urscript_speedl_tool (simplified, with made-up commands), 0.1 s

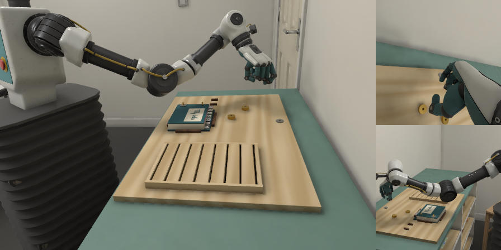R 221 290 900, -4 100 1, 72 4 -69, 19, tips 17 23 106, 17 71 108, 6 43 74, -10 40 66, -22 39 60. Base. Camera 404, -4 43 90, 100 9 0

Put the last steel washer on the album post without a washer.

speedl(in_tool([-0.081, 0.181, 0.059, -0.06, 0.03, 0.03]), a=5)
rq_move(205)
set_thumb([0.000, 0.000, 0.000])
set_index([0.000, 0.000, 0.000])
set_middle([0.000, 0.000, 0.000])
set_ring([0.000, 0.000, 0.000])
set_little([0.000, 0.000, 0.000])
set_base([0.000, 0.000, 0.00])
